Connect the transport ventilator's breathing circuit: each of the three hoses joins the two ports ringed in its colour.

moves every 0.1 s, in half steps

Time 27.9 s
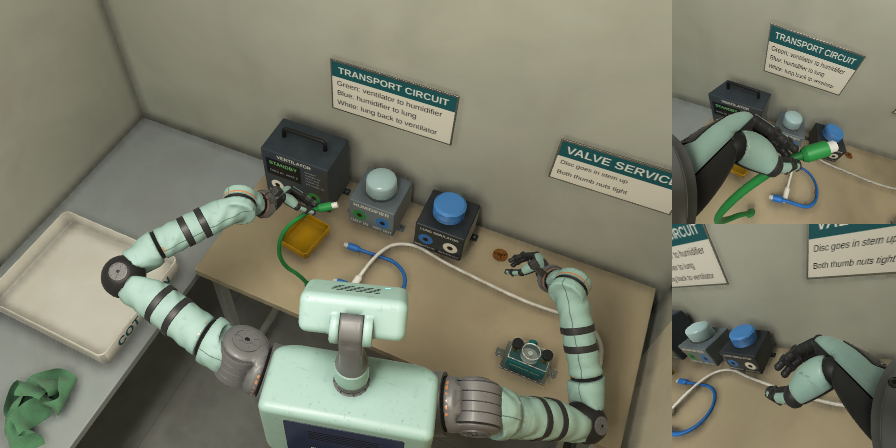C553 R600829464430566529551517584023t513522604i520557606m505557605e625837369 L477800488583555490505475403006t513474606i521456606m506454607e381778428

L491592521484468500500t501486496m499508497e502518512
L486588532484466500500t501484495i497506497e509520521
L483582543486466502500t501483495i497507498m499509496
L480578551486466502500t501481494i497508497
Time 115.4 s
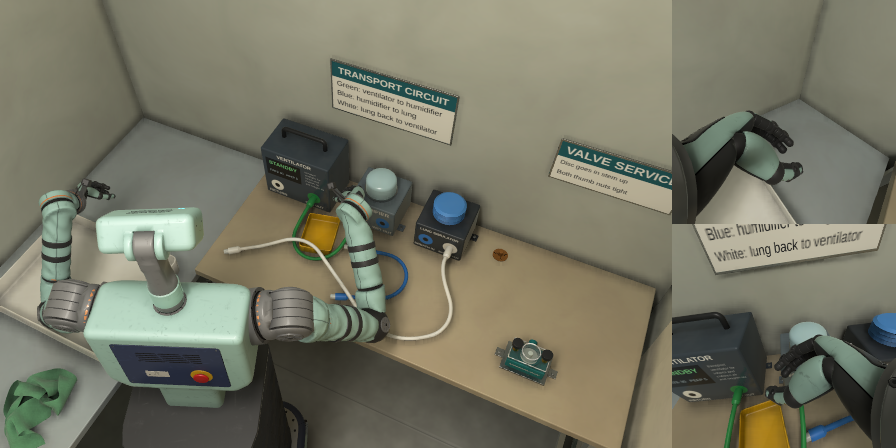C553 R495841533442566548574517565023t513522604i520557606m505557605e513855438 L335829530563566541565483426023t513479604i520443606m505443605e309857452

E340500
E349500
E365500
E388500
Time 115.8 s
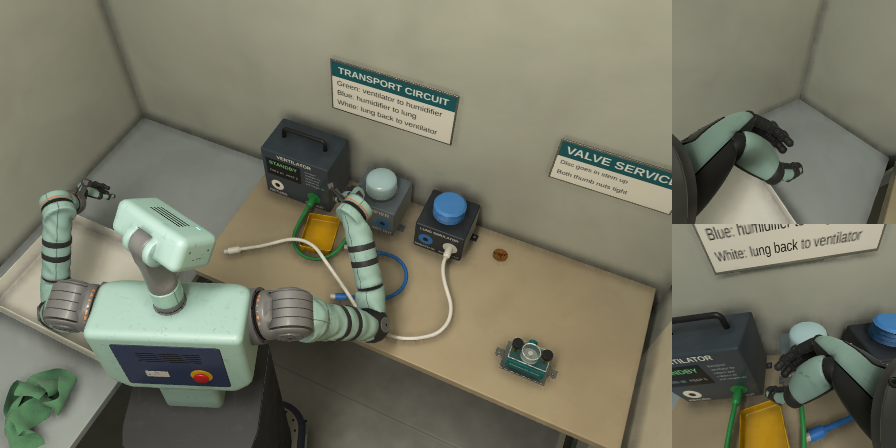C553 R495841533442566548574517565023t513522604i520557606m505557605e513855438 L335829530563566541565483426023t513479604i520443606m505443605e309857452

E416500
E448500
hold
hold
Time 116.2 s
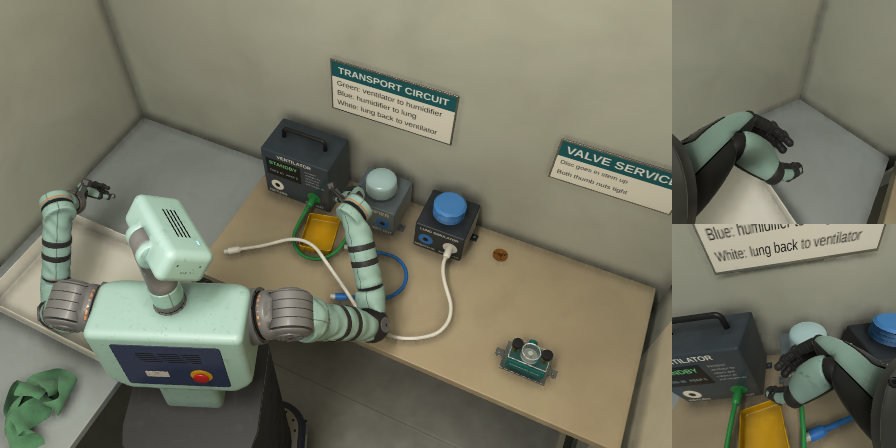C553 R495841533442566548574517565023t513522604i520557606m505557605e513855438 L335829530563566541565483426023t513479604i520443606m505443605e309857452

hold
hold
hold
hold
R513520489504492498500
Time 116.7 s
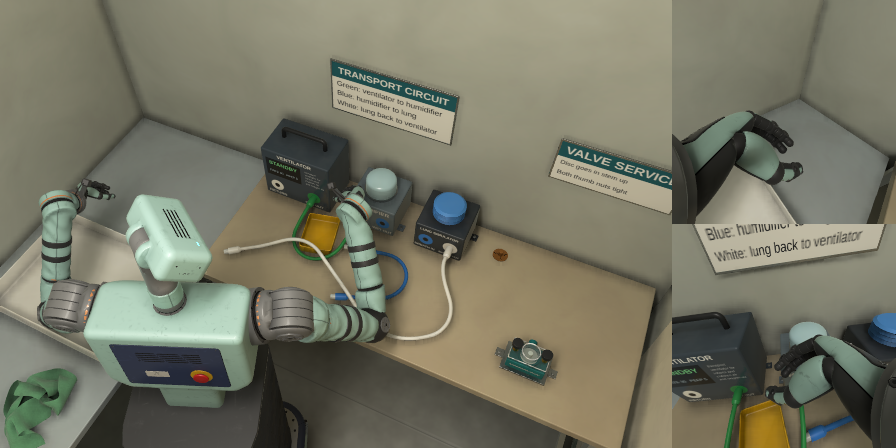C553 R495842533442566548573517566023t513522604i520557606m505557605e513855438 L334829530563566541565483426023t513479604i520443606m505443605e309857452

R526544480505482496500
R532550477506474494500
R532552477510468492500
R534552478512466491500
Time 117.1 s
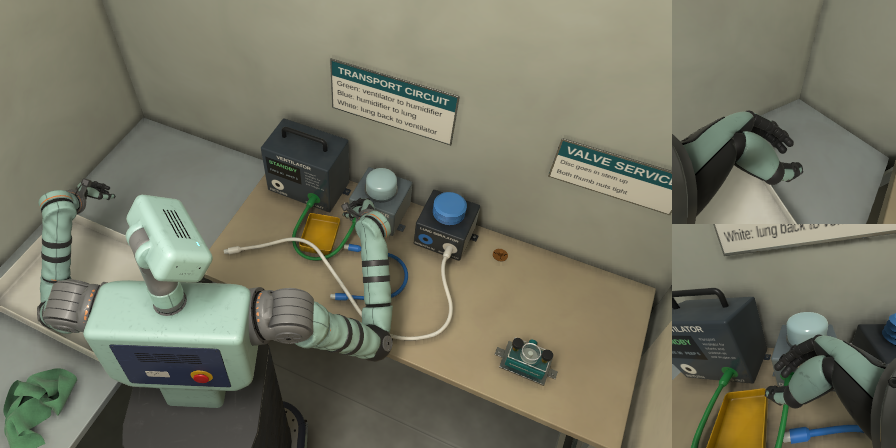C553 R502854528436566539558509581023t513522604i520557606m505557605e514857427 L335829530563566541565483426023t513479604i520443606m505443605e309857452

R531550479511466490500
R530550480511466490500e499504478
R530552480511466490500e496504486
R529552478511466490500e500500493
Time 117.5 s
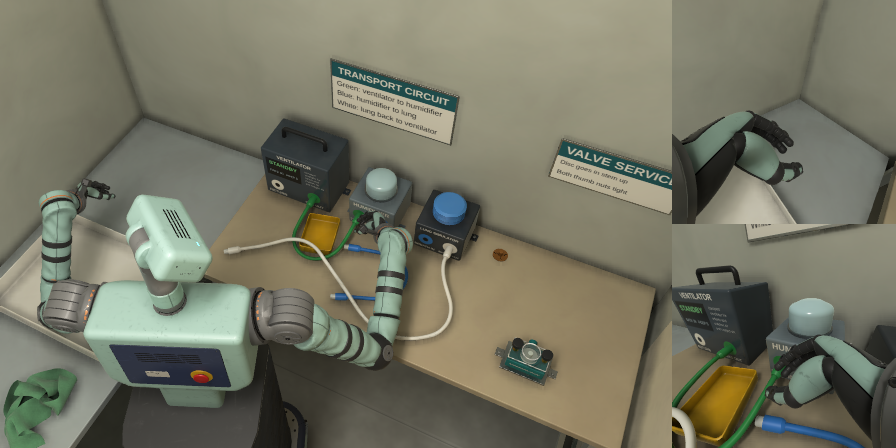C553 R509866524432568527535499594023t513522604i520557606m505557605e515858421 L335829530563566541565483426023t513479604i520443606m505443605e309857452

R530552476510466492500
R529550478507474492500
R526544480503486495500
R514524488502494497500
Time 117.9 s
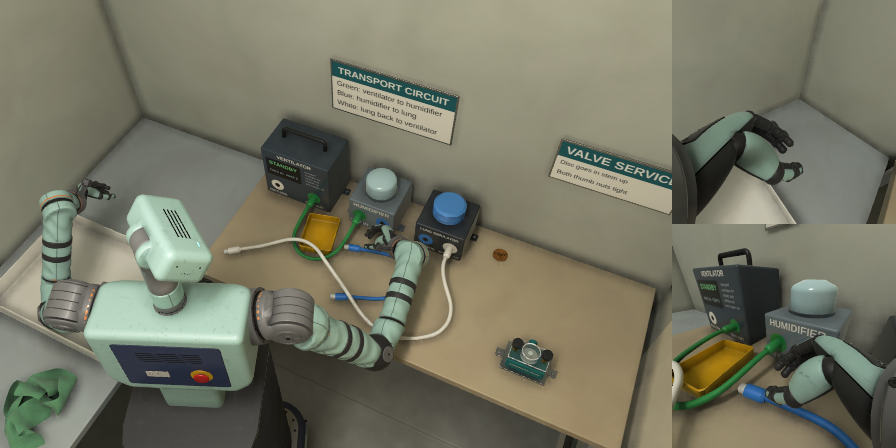C553 R514876519431570519520493598023t513522604i520557606m505557605e515858421 L335829530563566541565483426023t513479604i520443606m505443605e309857452

R503506495
R498498499
hold
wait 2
R501496498
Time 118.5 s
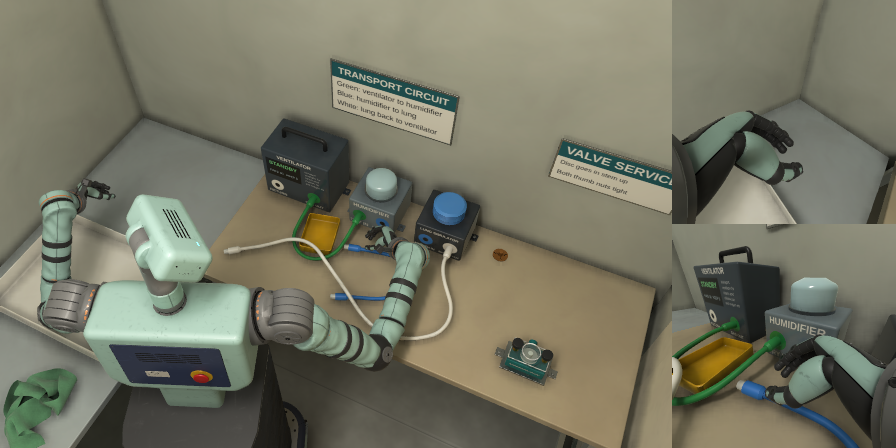C553 R515877519431570519519493598023t513522604i520557606m505557605e514858421 L335829530563566541565483426023t513479604i520443606m505443605e309856452

R503496499
hold
hold
hold
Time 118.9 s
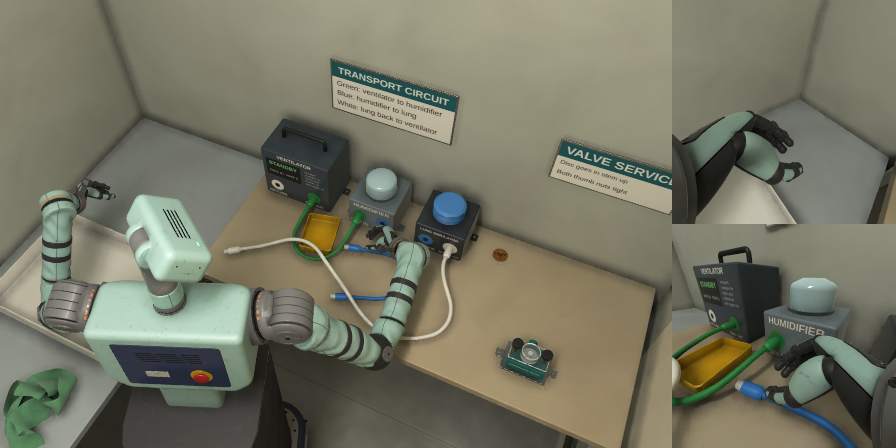C553 R515877519431570519519493598023t513522604i520557606m505557605e515858421 L335829530563566541565483426023t513479604i520443606m505443605e309856452

R494514499
R490530501
R487534502
R487534502498502499500
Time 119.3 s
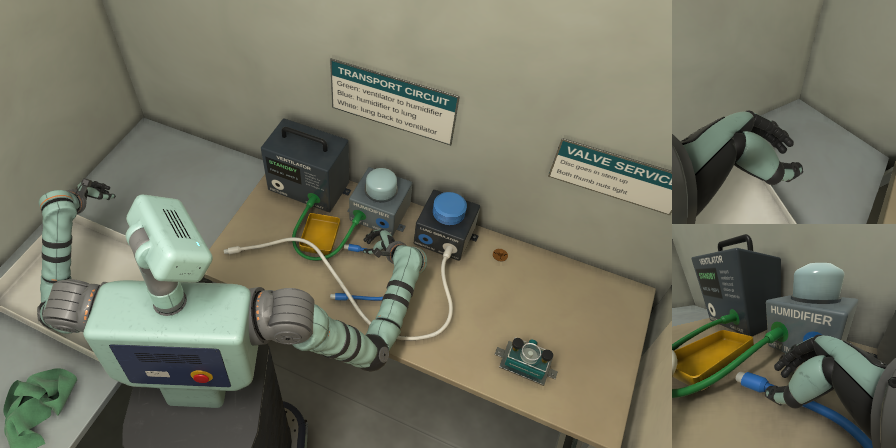C553 R513884520431570519519493598023t513522604i520557606m505557605e512860422 L335829530563566541565483426023t513479604i520443606m505443605e309856452

R487530502
R490522501
R493510500e487510506
hold
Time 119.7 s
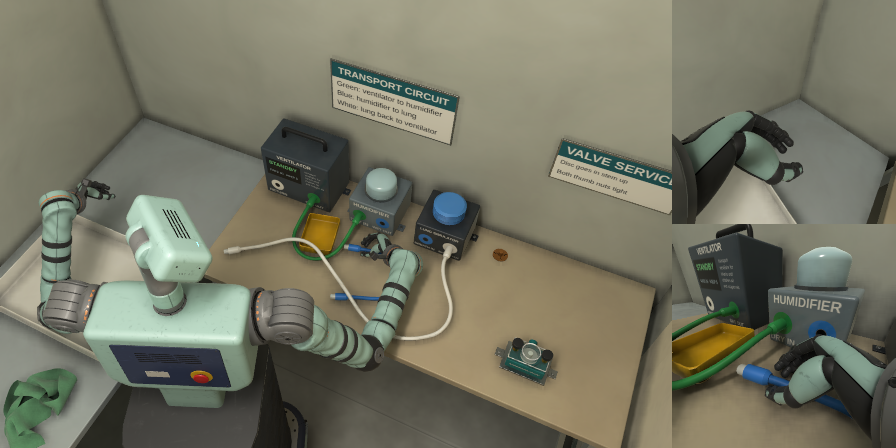C553 R512888520432570519520493598022t513522604i520557606m505556605e509862423 L335829530563566541565483426023t513479604i520443606m505443605e309857452

hold
Rt500503500i500496500m500498501
Rt500505500i500494500m500496501
Rt500505500i500494500
Rt500505500i500494500m500495500
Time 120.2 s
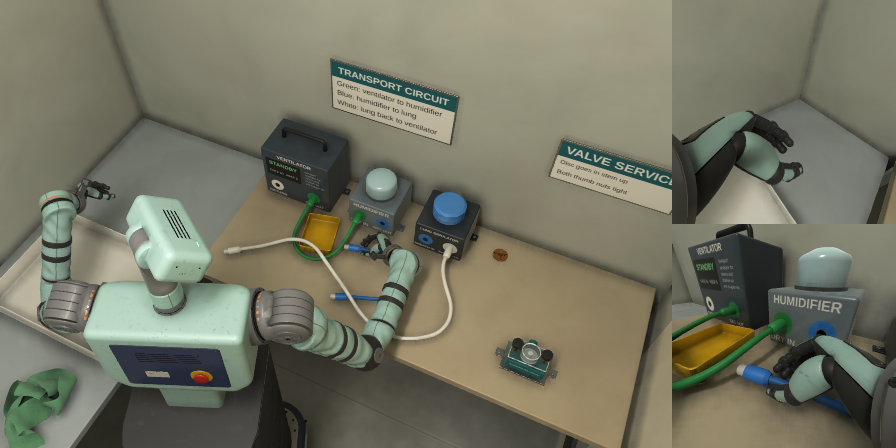C553 R512888521432571519520493598015t513525605i520552606m506555606e509862423 L335829530563566541565483426023t513479604i520443606m505443605e309857452

Rt500504500i500494500m500494500
Rt500504500i500494500m499494500
Rt500505500i500498500m499494500
Rt500506499i500499499m499493499
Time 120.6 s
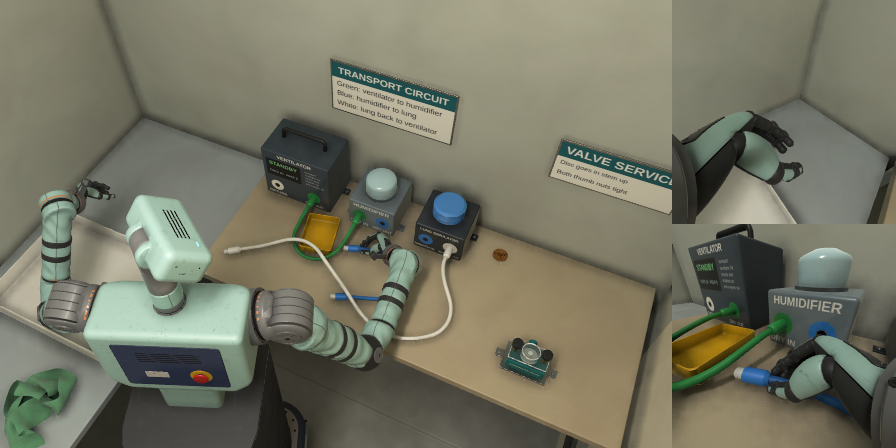C553 R512888521432570519520493598009t513528605i520548606m506551606e509862423 L334829530563566541565483426023t513479604i520443606m505443605e309857452

Rt500507499m499493499
Rm499492499
Rt500503499
Rt500507498i500497499m499495498
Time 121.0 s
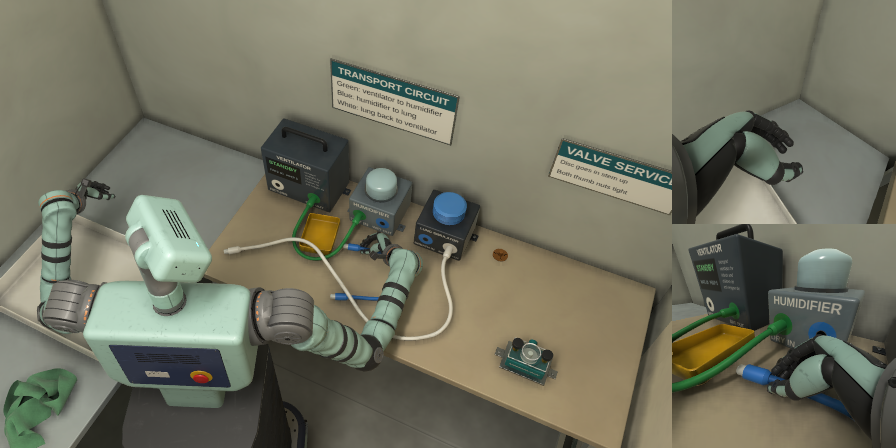C553 R512888521432570519520493598008t513528606i520548605m506550607e509862423 L334829530563566541565483426023t513479604i520443606m505443605e309857452

Rt501513496i499494498m499493496
Rt501519494i498492498m499491495
hold
hold
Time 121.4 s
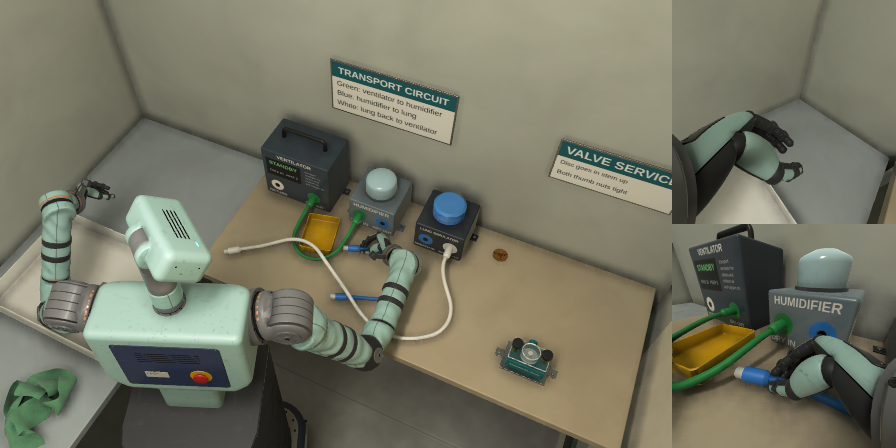C553 R512888521432570519520493598006t513529605i520546605m506550606e509862423 L334829530563566541565483426023t513479604i520443606m505443605e309857452

hold
hold
Ri499493497
hold
hold
